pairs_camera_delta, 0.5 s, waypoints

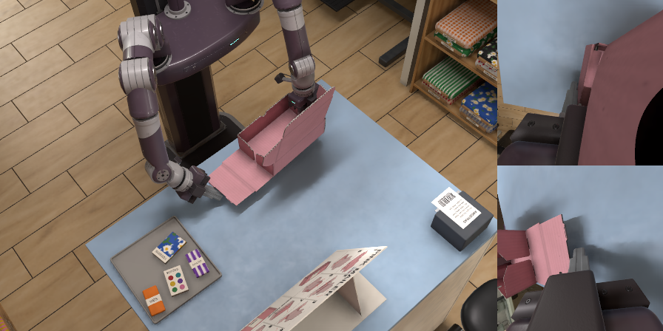R -96 89 1812, 69 35 63, -57 81 17, 0. L 183 -156 1918, 13 61 78, -72 60 -35, 13. Base. Camera 1584, -7 -55 -83

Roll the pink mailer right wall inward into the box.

R: position x=+10 y=-13 z=+0 rotation rx=+0.0 ry=+0.1 rz=+0.2 | L: position x=+1 y=+12 z=+17 rotation rx=-0.2 ry=-0.1 rz=+0.1 grip=-6 | base forward=+0 left=+0 turn_left=+0.0
